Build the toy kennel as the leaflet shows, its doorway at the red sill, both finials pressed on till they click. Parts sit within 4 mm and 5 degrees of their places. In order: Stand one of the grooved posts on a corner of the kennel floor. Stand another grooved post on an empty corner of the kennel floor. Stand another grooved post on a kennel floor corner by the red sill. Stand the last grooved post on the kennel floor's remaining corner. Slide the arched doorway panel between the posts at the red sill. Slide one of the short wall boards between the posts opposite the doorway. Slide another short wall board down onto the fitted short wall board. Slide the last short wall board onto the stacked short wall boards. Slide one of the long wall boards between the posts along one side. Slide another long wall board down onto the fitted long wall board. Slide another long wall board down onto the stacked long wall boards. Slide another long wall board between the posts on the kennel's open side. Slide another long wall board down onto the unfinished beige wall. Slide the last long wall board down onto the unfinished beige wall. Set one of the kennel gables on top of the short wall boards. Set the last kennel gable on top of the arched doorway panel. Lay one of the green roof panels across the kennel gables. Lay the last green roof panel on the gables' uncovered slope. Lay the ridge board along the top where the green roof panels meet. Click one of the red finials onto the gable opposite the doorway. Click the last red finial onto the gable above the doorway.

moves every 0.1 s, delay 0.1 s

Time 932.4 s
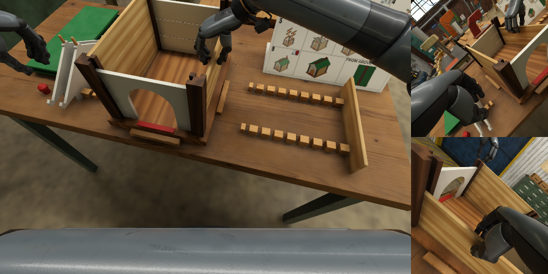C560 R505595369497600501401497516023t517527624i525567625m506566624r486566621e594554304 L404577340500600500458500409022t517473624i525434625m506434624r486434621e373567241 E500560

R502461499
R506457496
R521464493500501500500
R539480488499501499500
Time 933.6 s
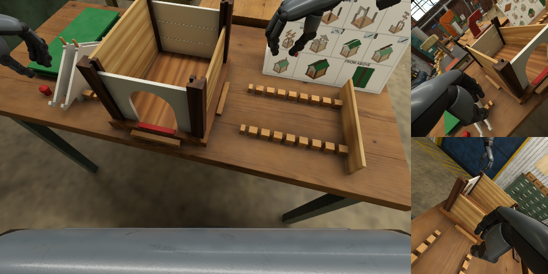C560 R553578354498600501402498520023t517527624i525567625m506566624r486567621e620540274 L404577340500600500458500409022t517473624i525434625m506434624r486434621e373567240 E500560

R551500484
R551500484500501499500
R551500484500501499500
R552500483499501499500 L501500500
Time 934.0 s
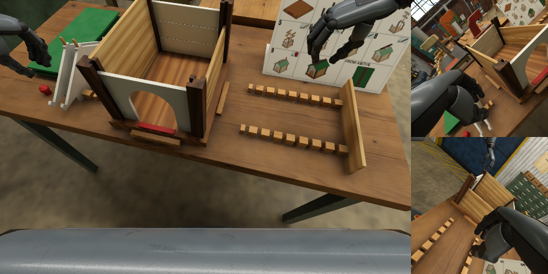C560 R575578347499600501402499522023t517527624i525567625m506566624r486567621e624533259 L404577340500600500458500409022t517473624i525434625m506434624r486434621e373567240 E500560

R552500483499502499500
R551500483
R550502484499501499500
R548507485
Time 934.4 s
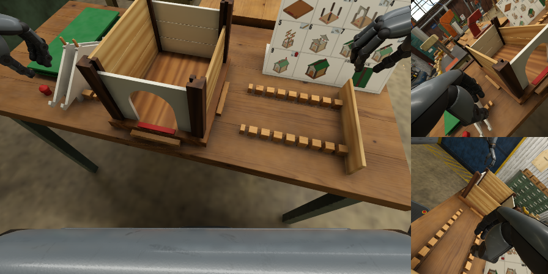C560 R598578339500600501403500524023t517527624i525567625m506566624r486567621e624526249 L405577340500600500458500409022t517473624i525434625m506434624r486434621e373567240 E500560

R540522487
R530537490499501499500
R516546495
R506549499 L500500501
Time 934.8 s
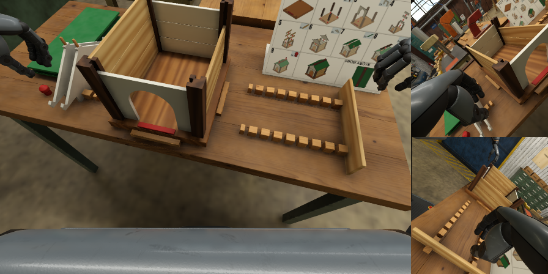C560 R611592335500600500403500525023t517527624i525567625m506566624r486567621e624526248 L405577340500600500458500409022t517473624i525434625m506434624r486434621e373567240 E500560

R500547501 L499500500
R500541500 L500500500
R500533500501500500500 L500500500
R500526499
